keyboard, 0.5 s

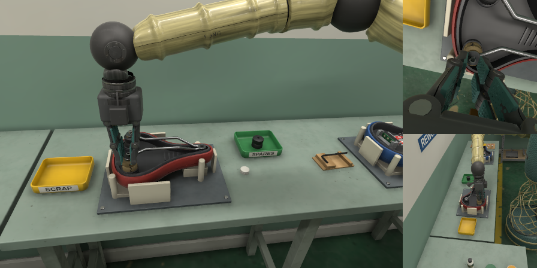R -147 386 484, 1 100 -7, 99 0 11, 18. Camera 511, 3 56 83, 100 -5 0

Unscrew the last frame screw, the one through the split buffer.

> a11 f3 w5 e54 l1
